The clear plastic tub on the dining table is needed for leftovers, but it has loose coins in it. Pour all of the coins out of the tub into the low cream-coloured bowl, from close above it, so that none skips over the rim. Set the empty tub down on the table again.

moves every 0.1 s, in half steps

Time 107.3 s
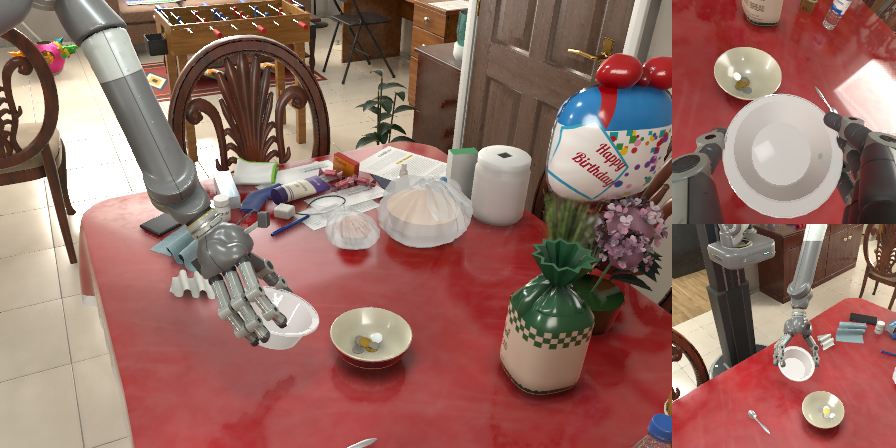C530 R474674475560575473485478404142t500415676i530561678m500581679r470562679e382545528

R446522491511518471500e443572557
R446526491509516472500e438578554
R441538488507512477500e440586547
R437548487505508484500e447586537
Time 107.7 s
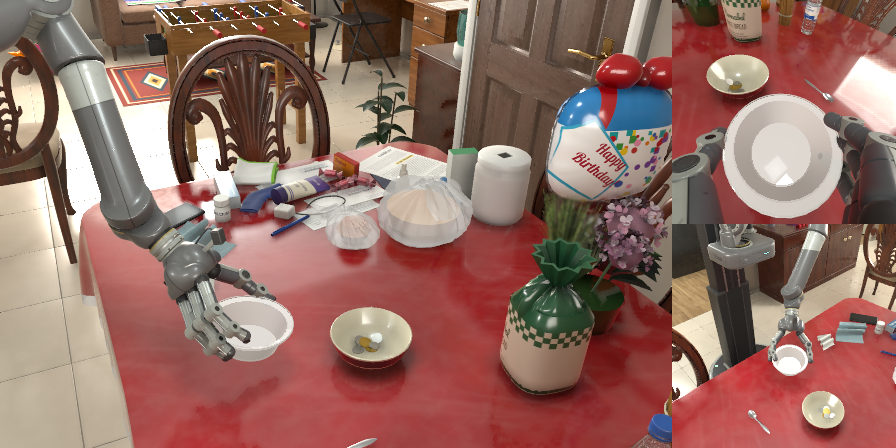C530 R462679473572564471469492405142t500415676i530561678m500581679r470562679e369560539

R446558489e460578526
R462560494499502498500e485560511
R480554496e512536498
R491540499
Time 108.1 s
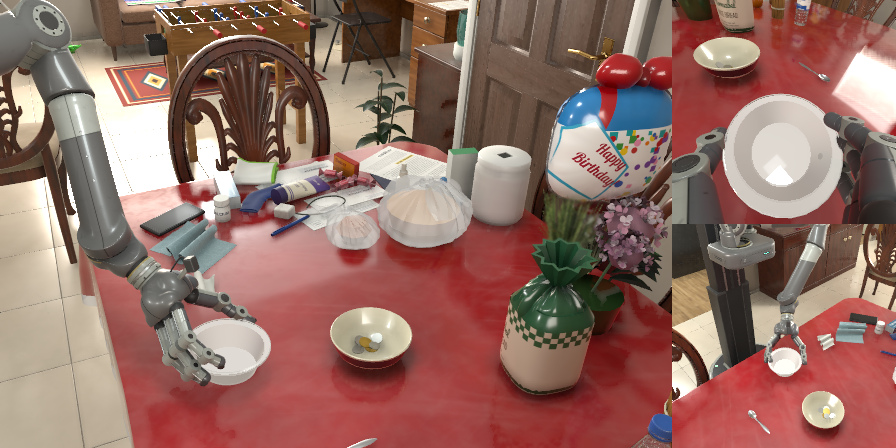C530 R452693471574560470466495406142t500415676i530561678m500581679r470562679e366574542

R497528499
R498518501t500505501m500493501r500499500
R500510500t500502501m500498501
R500506500t500499500i500501500m500501500r500501500
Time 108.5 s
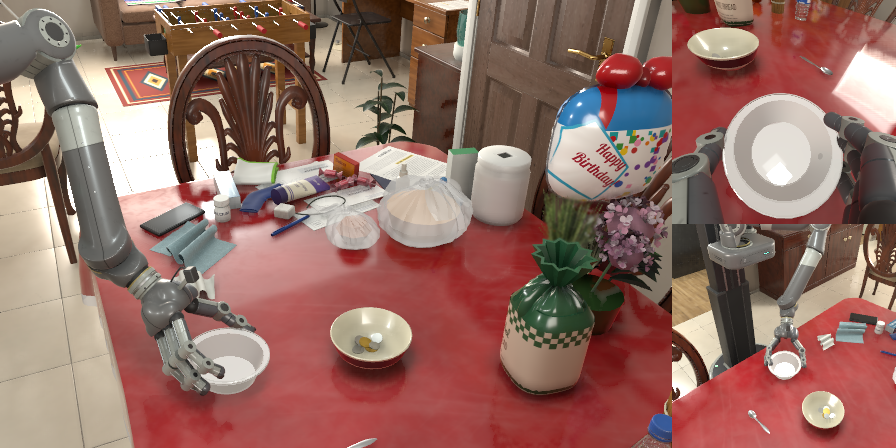C530 R452697471574560470466495406143t500415676i530561678m500581678r470562679e366578542

R500502500t500498500i500503500m500502500r500502500
Rt500497500i500504500m500502501r500504500
Rt500496500i500505500m500503501r500505500
Rt500493500i500520500m500511498r500521500
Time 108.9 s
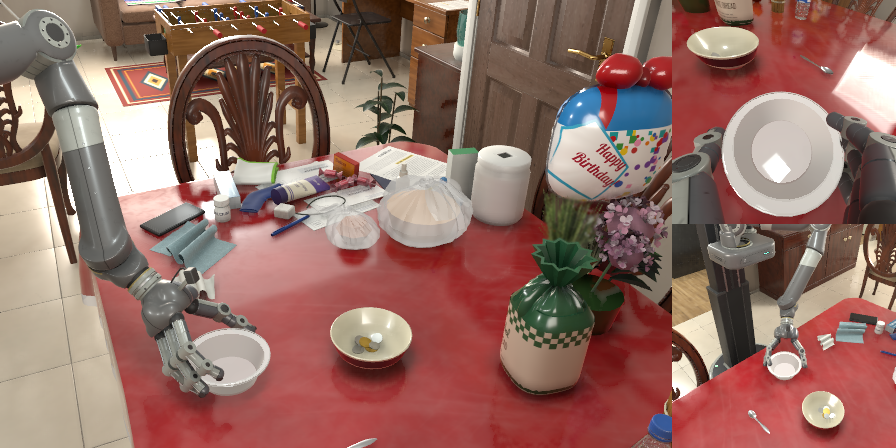C530 R451698471574560470466495406151t500411675i530564678m500585679r470565679e366578542

Rt500490497i500526499m500518491r500524499
Rt500485492i500530493m500518489r500528493
Rt500478484i500531485m500521487r500525488
R498496501t500483488i500520489m500519488r500520489
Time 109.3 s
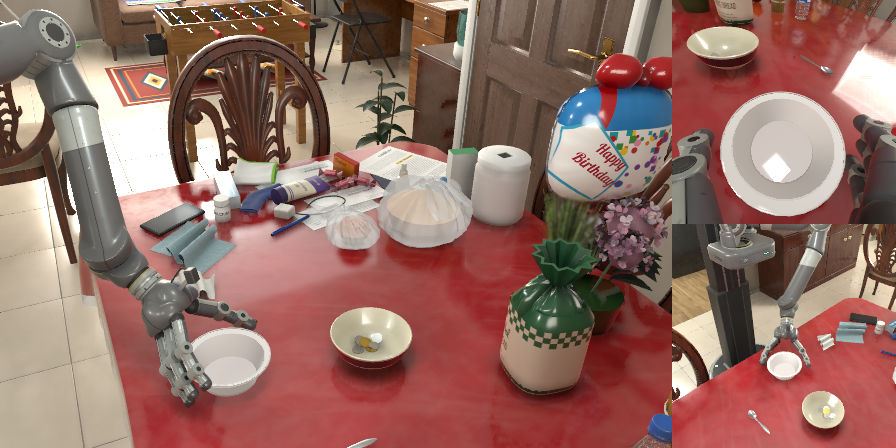C530 R451698471574560470466495406152t500393666i530602670m500609667r470600671e366578542

R485480505t500490493i500513492m500511493r500514491
R470460512t500497498m500502498
R457438516i500503498m500496501r500504497
R453422518m500495502e441422511
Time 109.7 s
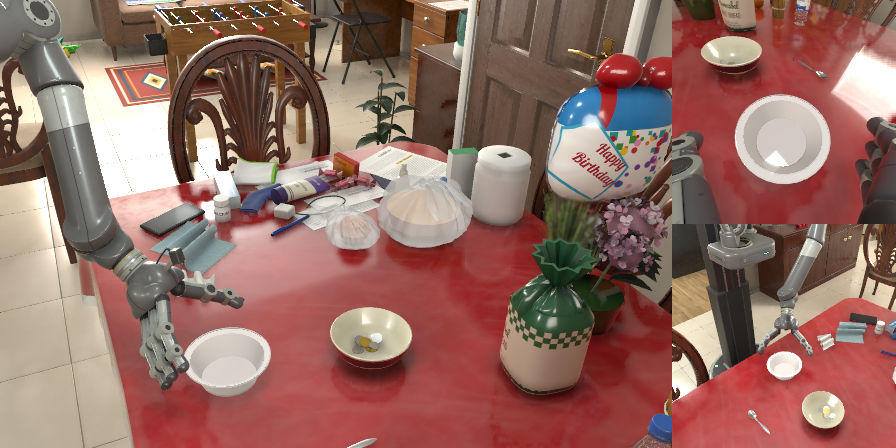C530 R446689474574560470466495406152t500387662i530610665m500614663r470610665e361569544

R455416517e438418504
R460416513e440418497
R470426510e447428492
R479442507e456442494
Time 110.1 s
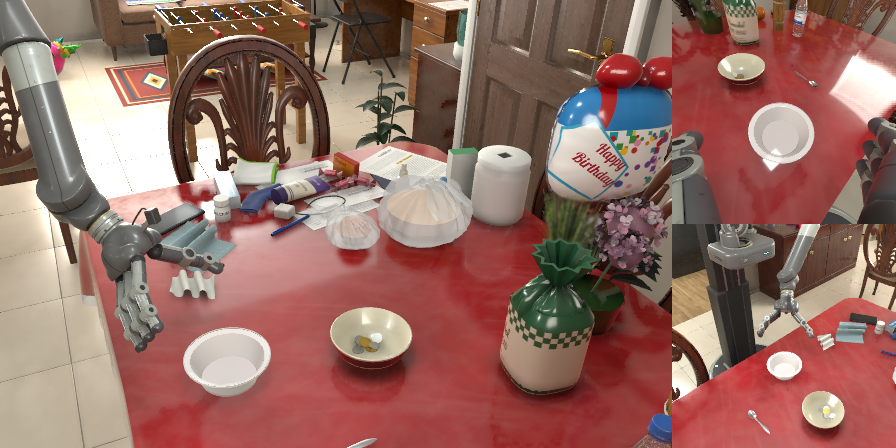C530 R436670477574561470466495406152t500387662i530610665m500611664r470611665e348550543

R489468504e472470497
Re487494500
hold
hold
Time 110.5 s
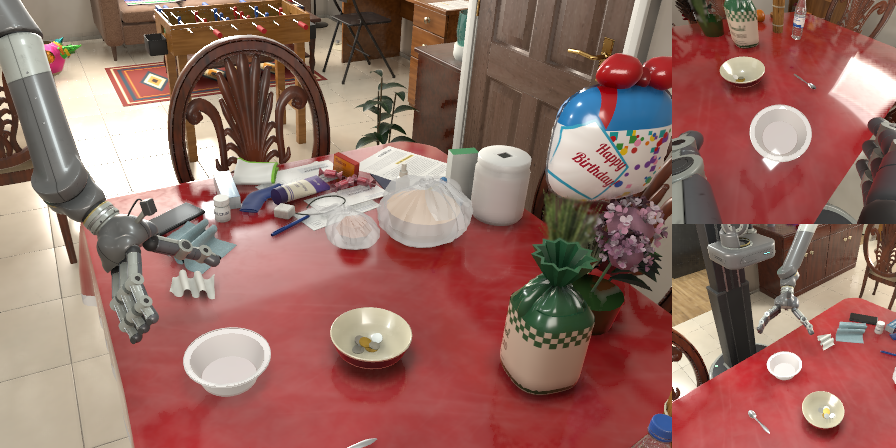C530 R435667477574560470466495406152t500387662i530610665m500611664r470611665e345546542

hold
hold
hold
hold
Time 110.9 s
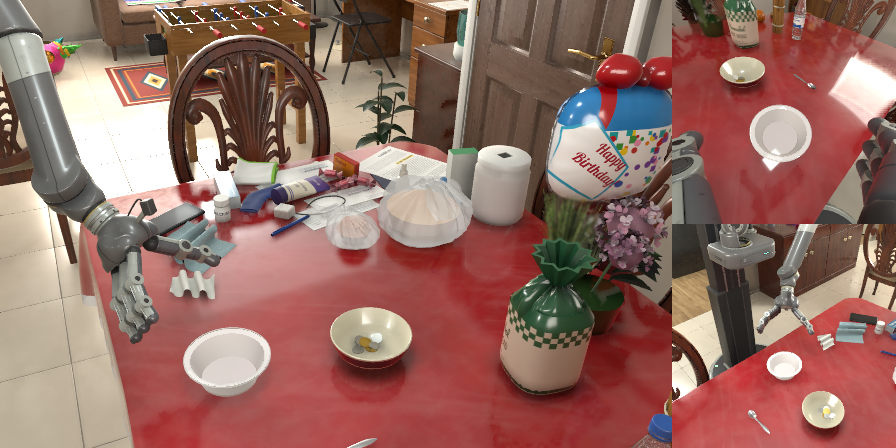C530 R435667477574560470466495406152t500387662i530610665m500611664r470610665e345547543

hold
hold
hold
hold
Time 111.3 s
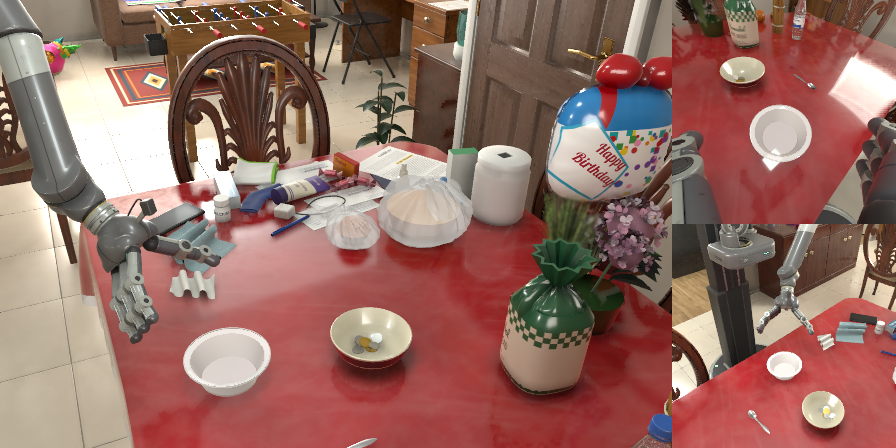C530 R435667477574560470466495406152t500387662i530610665m500611664r470610665e345547543

done
